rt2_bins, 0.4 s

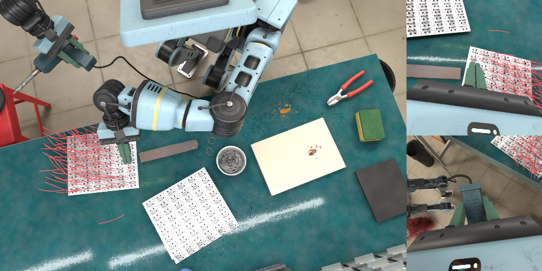R 486 -186 106, 0 58 -82, 100 1 0, 37. L 671 89 56, 56 42 -71, 60 -80 -1, 1. Camera 688 361 1050, -19 -11 -98, -50 86 0

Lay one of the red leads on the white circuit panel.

0 128 128 128 128 128 128 191 126 128 110 128 128 130 255
